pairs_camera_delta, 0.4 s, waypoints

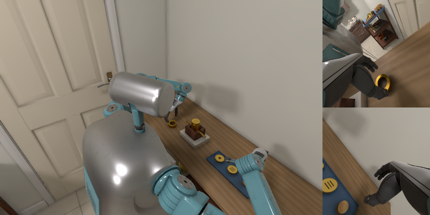R 423 254 834, 31 66 69, 65 -67 35, 65, tips 15 7 125, 21 87 125, 4 86 125. L 68 66 1252, 3 79 61, 75 -42 51, 66, tips 15 -6 124, 21 -88 125, 4 -87 125. Base. Camera 1676, -3 -81 -59

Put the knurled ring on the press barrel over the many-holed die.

R: position x=+0 y=+0 z=+0 thumb thumb_x=+0 thumb_y=+0 thumb_z=+0 index index_x=+0 index_y=+0 index_z=+0 middle middle_x=+0 middle_y=-1 middle_z=+0 | L: position x=+6 y=+8 z=-7 rotation rx=-1.6 ry=-1.8 rz=-1.3 thumb thumb_x=+0 thumb_y=+0 thumb_z=+0 index index_x=+0 index_y=+0 index_z=+0 middle middle_x=+0 middle_y=+0 middle_z=+0 | base forward=+0 left=+0 turn_left=+0.0
